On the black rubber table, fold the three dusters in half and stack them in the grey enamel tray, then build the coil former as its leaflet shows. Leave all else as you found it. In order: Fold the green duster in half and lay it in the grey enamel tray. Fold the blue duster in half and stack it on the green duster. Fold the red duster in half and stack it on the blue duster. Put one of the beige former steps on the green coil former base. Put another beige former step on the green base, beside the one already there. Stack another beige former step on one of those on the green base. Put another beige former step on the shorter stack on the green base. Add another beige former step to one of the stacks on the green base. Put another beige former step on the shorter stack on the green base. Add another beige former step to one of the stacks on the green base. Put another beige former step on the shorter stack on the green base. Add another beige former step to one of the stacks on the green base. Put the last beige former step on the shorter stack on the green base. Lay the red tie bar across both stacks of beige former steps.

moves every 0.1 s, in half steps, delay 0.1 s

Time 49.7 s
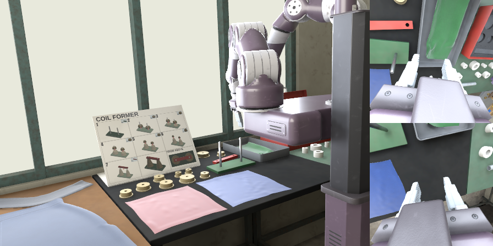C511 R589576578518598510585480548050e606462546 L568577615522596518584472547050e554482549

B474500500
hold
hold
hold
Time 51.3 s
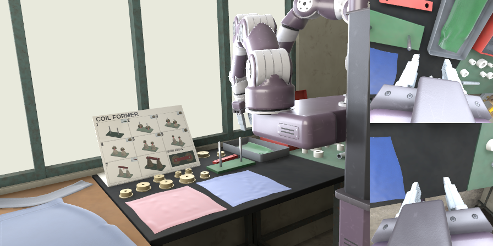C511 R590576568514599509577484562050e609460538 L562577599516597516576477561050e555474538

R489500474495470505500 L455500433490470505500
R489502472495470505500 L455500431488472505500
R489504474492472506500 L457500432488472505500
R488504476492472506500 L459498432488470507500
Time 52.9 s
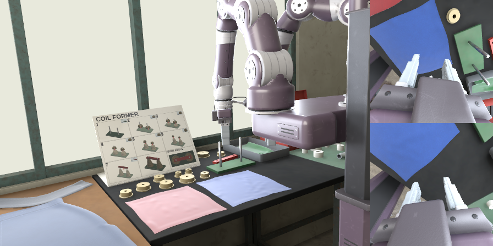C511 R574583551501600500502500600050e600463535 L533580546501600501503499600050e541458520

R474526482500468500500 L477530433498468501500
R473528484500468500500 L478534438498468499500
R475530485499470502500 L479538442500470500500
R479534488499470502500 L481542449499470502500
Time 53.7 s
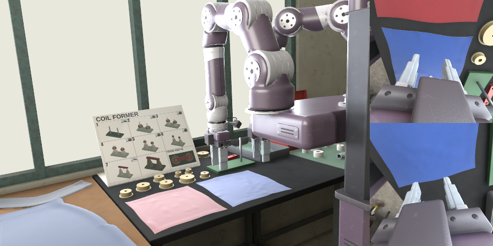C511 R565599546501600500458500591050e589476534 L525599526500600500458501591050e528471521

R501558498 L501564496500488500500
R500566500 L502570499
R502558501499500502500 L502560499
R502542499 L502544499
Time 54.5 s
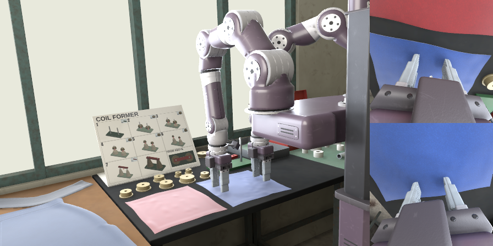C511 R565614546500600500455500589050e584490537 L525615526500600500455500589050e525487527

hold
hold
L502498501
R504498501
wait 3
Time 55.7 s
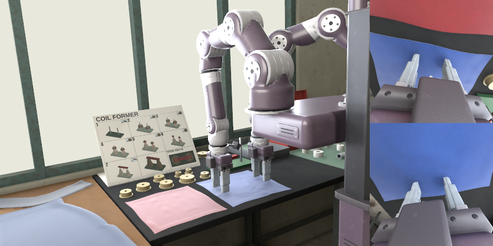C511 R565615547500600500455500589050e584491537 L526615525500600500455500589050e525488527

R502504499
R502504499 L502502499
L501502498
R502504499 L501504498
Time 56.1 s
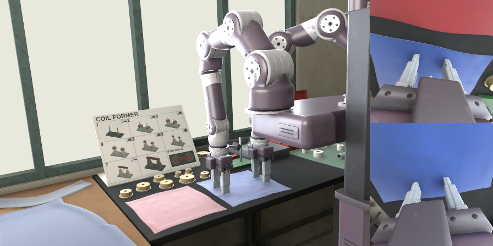C511 R565616547500600500455500589050e584492537 L526616525500600500455500589050e525489527

hold
R502504501 L502502501
R500502500 L502504501
R500504500500500500493 L502504499502500501493
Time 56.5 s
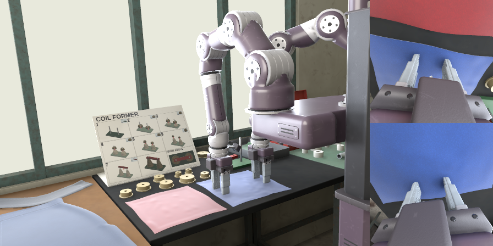C511 R565616547500600500455500589050e584492538 L526617525500600500455501589050e525489528

L502502499
L501502502502500501490
hold
R503502497500500500494 L499502504502500501503
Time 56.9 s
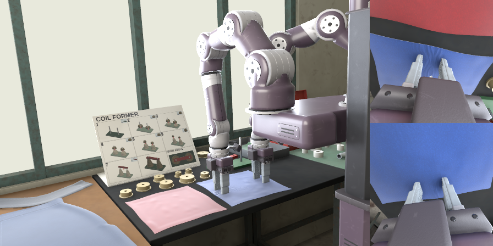C511 R565616547500600500455500589043e584493538 L526617524500600500455500589035e525490528

hold
hold
R502504499
R502504499500500500494 L502502501500500500493
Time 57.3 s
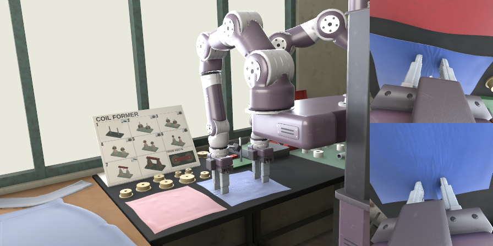C511 R565616547500600500455500589038e584492537 L526617525500600500455500589038e525489528

R502502499
hold
hold
R502504499500500500493 L500502500502500501494
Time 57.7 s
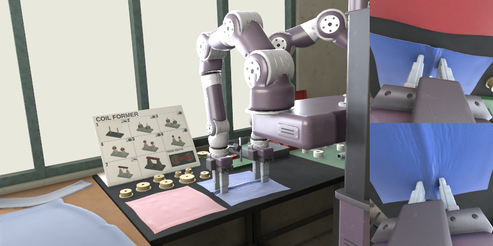C511 R565616547500600500455500589033e584492537 L526617525500600499455501589032e525489528

hold
R502502499
hold
R502502499500500500494 L500502500500500500493
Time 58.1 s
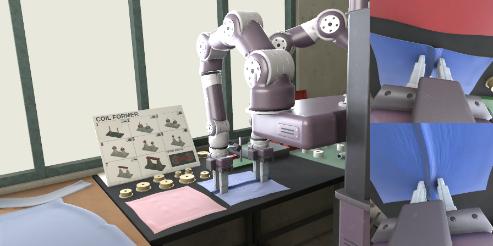C511 R565616547500600500455500589026e584492537 L526617525500600500455500589027e525489528

R502504499
hold
hold
R502502499500500500493 L502502501502500501494
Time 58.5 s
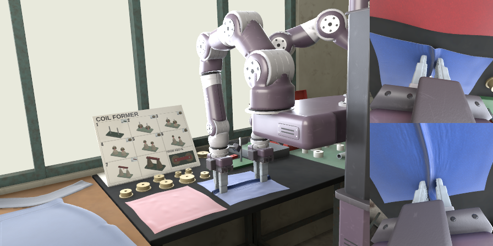C511 R565616547500600500455500589021e584492537 L526617525500600500455501589021e524489528

hold
hold
L500504500
R502504499500500500494 L500502500500500500494
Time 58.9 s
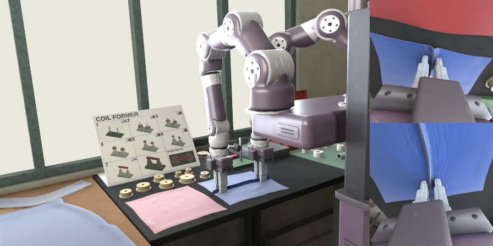C511 R565616547500600500455500589015e584492537 L526617525500600500455500589015e525489528

hold
hold
R502502501
R502502501500500500497 L502504501502500501497
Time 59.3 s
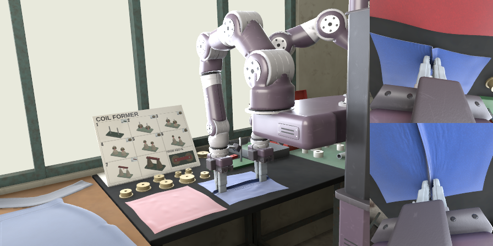C511 R565616547500600500455500589010e584492537 L526617525500600500455500589009e524489528

R502504501500500500497
R502504499 L502502499500500500500
hold
R502502499
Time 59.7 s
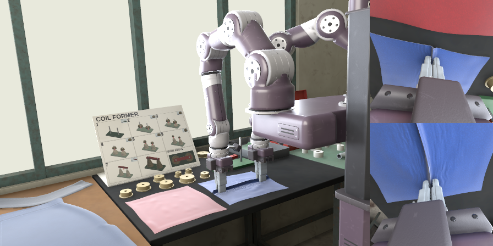C511 R565616547500600500455500589007e584492537 L526617525500600500455500589005e525489528

hold
hold
hold
R502504499
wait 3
R502502499
hold
hold
R502504501
hold
L502504499
R502502499
L502502499
hold
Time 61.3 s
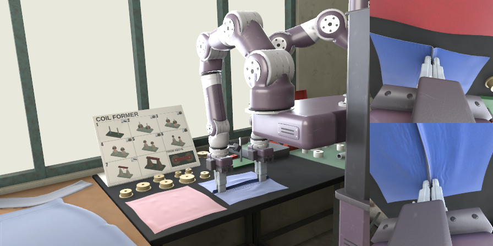C511 R565616547500600500455500589007e584492537 L526617525500600500455500589005e525489528

hold
R502504501
hold
hold
R502502499
hold
L502504499
hold
R502504501 L502502499
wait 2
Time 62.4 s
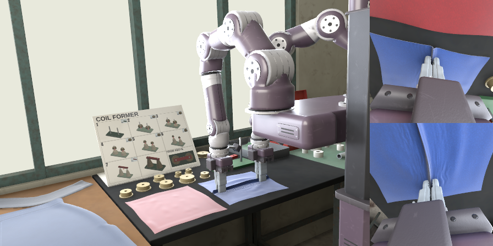C511 R565616547500600500455500589007e584492537 L526617525500600500455500589005e525489528

hold
R502502499
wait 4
R502504501
L502504499
R502502499
L502502499
hold
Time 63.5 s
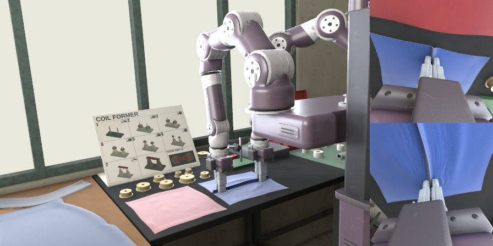C511 R565616547500600500455500589007e584492537 L526617525500600500455500589005e525489528

hold
R502504501
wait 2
R502502499
L502504499
hold
L502502499
R502504501
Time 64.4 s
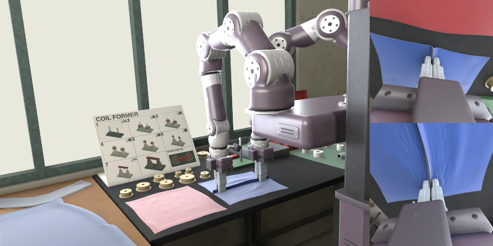C511 R565616547500600500455500589007e584492537 L526617525500600500455500589005e525489528

hold
hold
R502502501
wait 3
R502486499 L502486499
R502470499 L502470499
R501460498500500500495 L502458501500500500495
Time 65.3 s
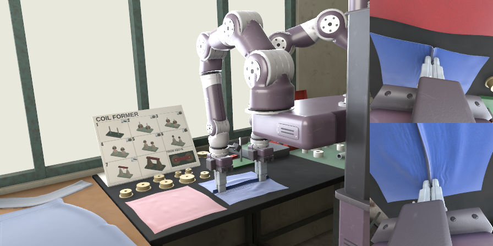C511 R565615547500600500455500589004e585490537 L526615525500600500455500589003e525487527

R501458498 L502456499
R501458498 L505458497
R500458500 L504460499
R502458501 L502458501
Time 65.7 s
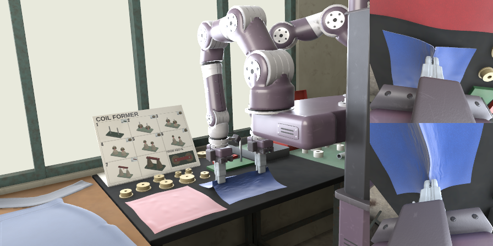C511 R565606547500600500455500589002e587482536 L526606525500600500455500589002e527478524

R502458499 L502458501
R501458498 L502458499
R501458498 L502460499
R501460498 L502458501
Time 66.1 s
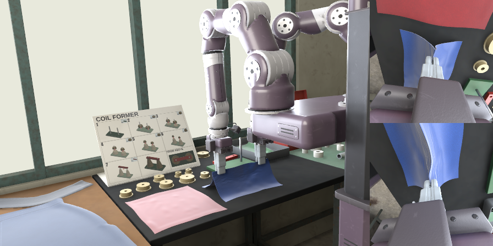C511 R565596547500600500455500589002e590475534 L526597525500600500455500589002e529470520

R501460498 L502458501
R501458498 L504458499
R502460499500498500500 L504460499
R502466499498494499500e511484497 L504468499500496500500e507470491
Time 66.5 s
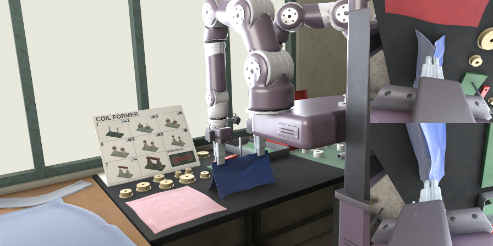C511 R565588547500600501455500589002e593468532 L526588525500600500455500589002e532462516

R501472498498492499500 L504474501500492500500e508480488
R501468498 L504470501
R505464497500500500500 L503464503500500500500
R507460496500506500500 L503458503500506500500
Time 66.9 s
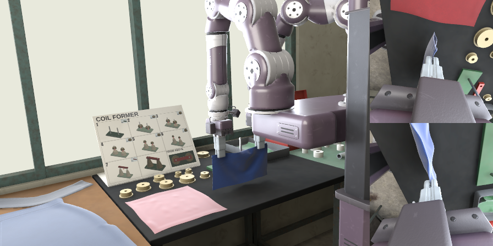C511 R565582547500600500452500588002e597464531 L527583526500600500452500588002e534456512

R512464495500508500500 L505464504500508500500
R513474498500508500500 L508474509500508500500
R516486501500508500500 L511486512500508500500
R522492502500510500500 L515492519500510500500
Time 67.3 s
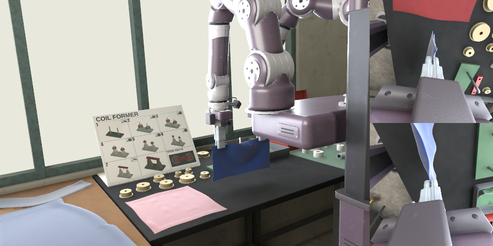C511 R567576546500600500457500590002e601459530 L528576527500600500457500590002e537452510

R530494504500514500500 L520494524501514502500
R538496507500516500500 L529496531501516502500
R543496510500518500500 L536496535504518501500
R549496512501520498500 L543496539504520501500
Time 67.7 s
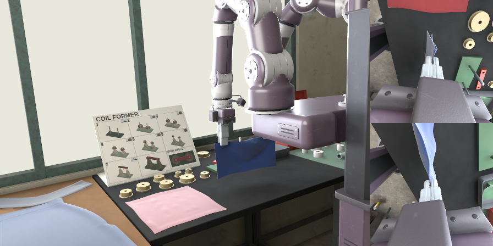C511 R574575548499600499467500594002e605457530 L533576534498600501468499595002e542452512

R552496515501522498500 L546496544504522501500
R556496516500522500500 L548496549504522501500
R558496515500524500500 L552496552506524502500
R558498516501526498500 L555496555506526502500
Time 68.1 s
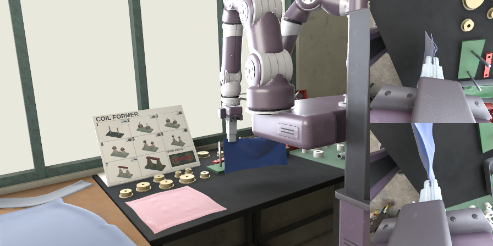C511 R584574551499600499481501598002e611455532 L541575543497600503481496598002e549453516

R558498516501526498500 L555496555506526502500
R555498518501526498500 L555498555506526500500
R551498517502526499500 L554498557506526500500
R549498516501526498500 L553498557506526500500
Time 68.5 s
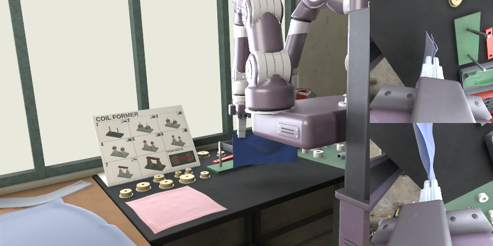C511 R595574555499600499500501600002e617453535 L552575554497600507500493600002e556455520

R546498515501526498500 L549498554506526500500
R541498516501526498500 L547498555508526500500
R537500515501526498500 L548498557508528500500
R537498517501530498500 L549498560508530500500
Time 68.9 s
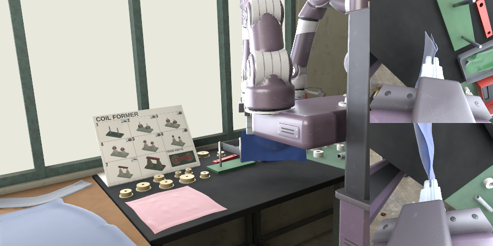C511 R605574558499600499518501598002e622453537 L562575566498599512518489598002e561458524

R534498520502532499500 L548498564509530498500
R531498523502532501500 L549498568509532498500
R531500523500532500500 L551498571509534498500
R528498527501532498500 L551498571509534498500
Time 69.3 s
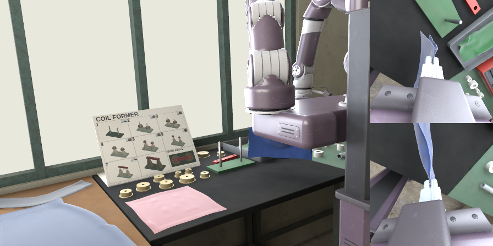C511 R612574563499600500540501592002e626453540 L572575580501599517539484591002e566463529

R523498527501532498500 L549498570509532496500
R520498526501532498500 L547498568509532496500
R517498528501532498500 L544498565509530496500
R513498529502528501500 L540496563509528496500
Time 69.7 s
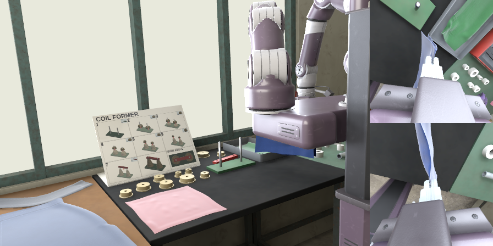C511 R617574570500600500562500578002e628453543 L583575597508597521561479577002e569470535

R511500528502526501500 L537496560509526496500
R508498531501524498500 L534498555509524496500
R506498531501522498500 L530498554509522496500
R504498530500520500500 L526498553508520494500
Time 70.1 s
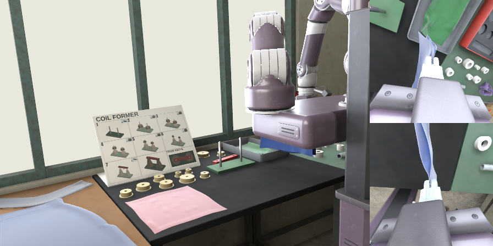C511 R619574576500600500574500567002e629454547 L590575607513596524571474565002e571478540

R501498532502520501500 L523496550508520494500
R499498533502518501500 L521496550507518496500
R497498532500516500500 L517496549507516496500
R496498530500514500500 L515498544505514495500
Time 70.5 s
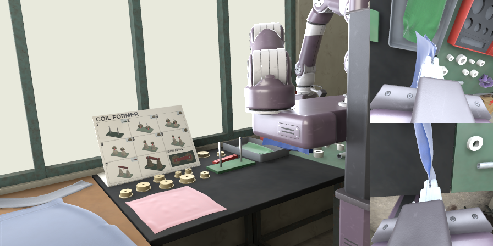C511 R620574583499600500582501557002e630456550 L595575618519595526579470554002e572488544

R495498526501512498500 L510498538505512495500
R495498517502510499500 L505498526505508497500
R496496513502506501500 L502496515504506499500
L502496507
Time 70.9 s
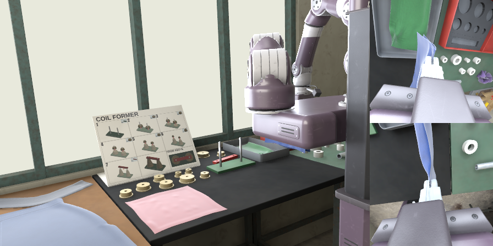C511 R619574588500600500587500550002e629457553 L597575626523594527582466547002e572495547

hold
R499498498 L499498498501500498500
hold
hold
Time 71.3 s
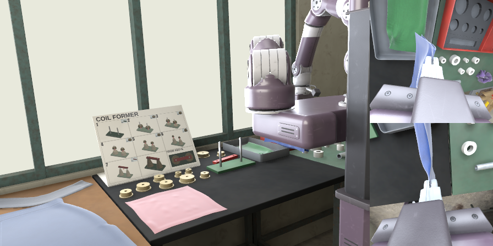C511 R619574589500600500587500549002e629457553 L597575627524593527582466546002e571496547

hold
hold
R499498496
R497498495
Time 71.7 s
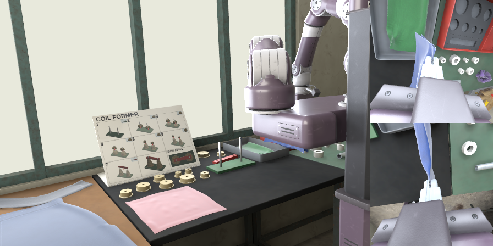C511 R619574589500600500587500549002e629457553 L597575627524593527582466546002e571496547

hold
hold
hold
hold
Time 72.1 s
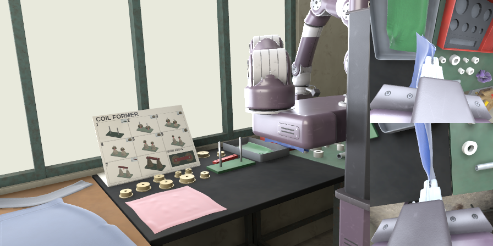C511 R618574589500600500587500549002e629457553 L597575627524593527582466546002e571496547

hold
hold
hold
hold
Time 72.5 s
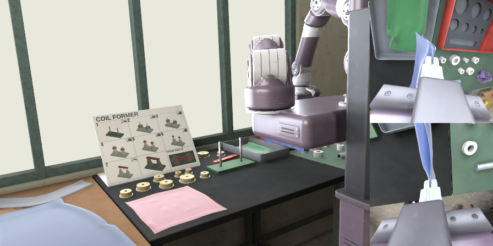C511 R618574589500600500587500549002e629457553 L597575627524593527582466546002e571496547

hold
B505500500
B516500500
B530500500
B543501500
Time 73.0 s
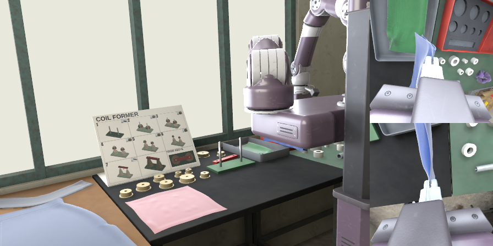C511 R617573593499600501587500549002e626457558 L595574631524593528582466546002e569496553

B552501500
B557501500
B557501500
L500496494 B553501500
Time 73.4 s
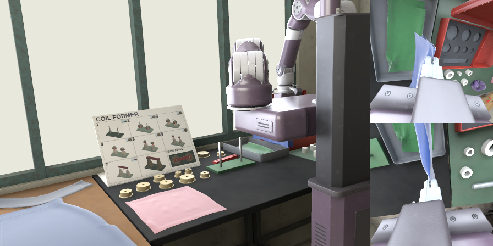C511 R606574615500600500587500549002e617458579 L585575653524593527582466546002e559496573

B546501500
B537500500
B524500500
hold
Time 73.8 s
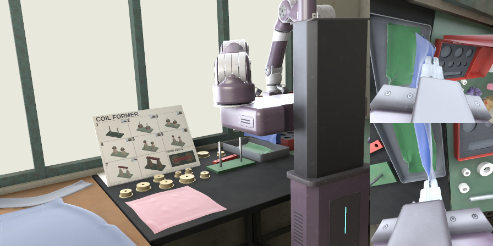C511 R599574630500600500587500549002e610457592 L578575667524593527582466546002e553495587

hold
hold
hold
hold
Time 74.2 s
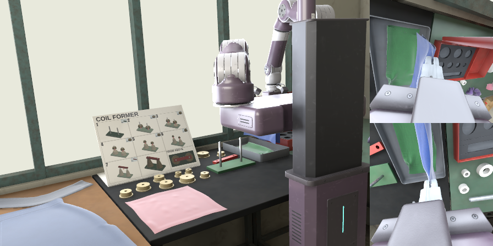C511 R600574628499600501587500549002e610457593 L579574666524593528582466546002e552495587

hold
hold
hold
hold
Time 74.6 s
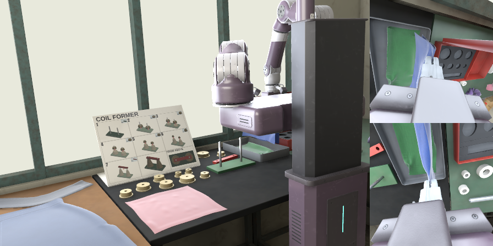C511 R599574629500600500587500549002e610457593 L578575667524593527582466546002e552496587

hold
hold
hold
hold
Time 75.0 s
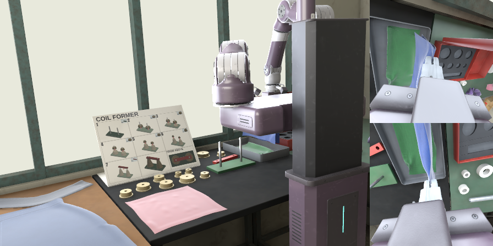C511 R599574629500600500587500549002e610457593 L578575667524593527582466546002e552496587

hold
hold
L499498498
hold
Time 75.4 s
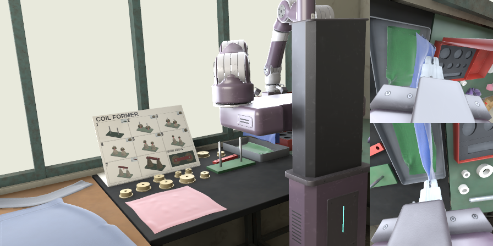C511 R599574629500600500587500549002e610457593 L578575667524593527582466546002e552496587

R500500500 L501500498
R502502501 L504500499
R506504502500502500500 L508504502502500499500
R510508503 L511508505505500497500
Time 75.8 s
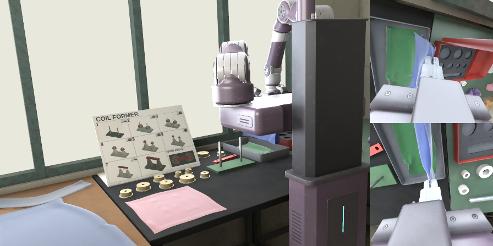C511 R600575630500600500587500549002e610458594 L579575668524593528582465546002e553497588

R513512506 L513512506505500497500
R515516506 L513514506505500497500
R513518506 L513518504
R512520503 L512522503
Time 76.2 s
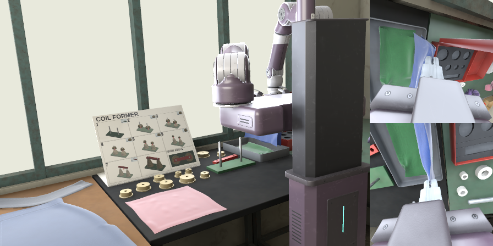C511 R603578631499600500587501549002e611461597 L582579669526592530581463545002e554501588

R510522503 L510524503
R508524502 L506522502
R502520501502500499500 L502520499
R493516494 L493516494
